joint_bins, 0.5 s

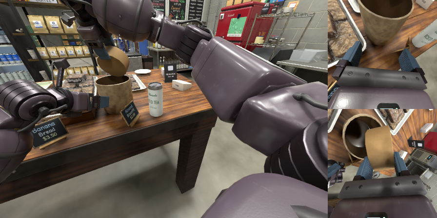R joints 106 51 -58 82 -113 115 2, 721 -188 1287, 36 -37 -85, 58 -63 52, 53. L joints 68 27 -36 110 -139 68 24, 641 -79 1140, 57 -67 -47, -76 -65 -1, 94. Torso joints 211. Camera 195 -54 1340, 66 -52 -54, -61 -79 0

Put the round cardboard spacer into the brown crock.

133 125 122 122 133 126 130 140 128 128 128 128 128 128 128 255 128
